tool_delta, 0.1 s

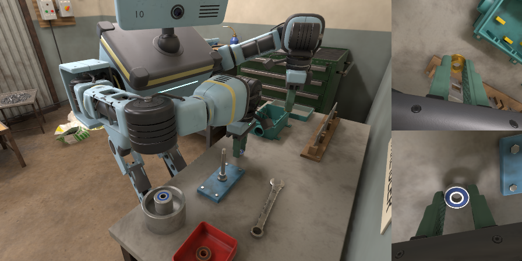R 137 435 616, 0 100 1, -58 1 -81, 31. L 294 306 680, 0 100 1, 31 0 95, 16. Base. Camera 1323, -1 50 86, 100 1 0

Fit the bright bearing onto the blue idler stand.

R501500463500500500470 L500500500500500500492 B500500500
